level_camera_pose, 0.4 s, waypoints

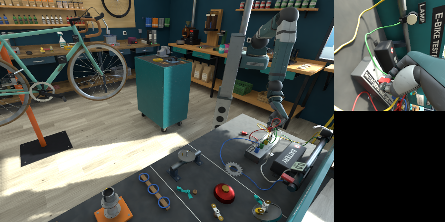R 569 508 740, -51 82 -26, 48 1 -88, 2, tips 17 35 124, 16 60 125, 7 45 63. Base. Camera 597, 1 49 87, 100 -2 0
R642627435449582474548501412002t500500500i500500500m500500500 B500500500

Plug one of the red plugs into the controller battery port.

R648630430449581471553503415000t500521492i504480493m500499501
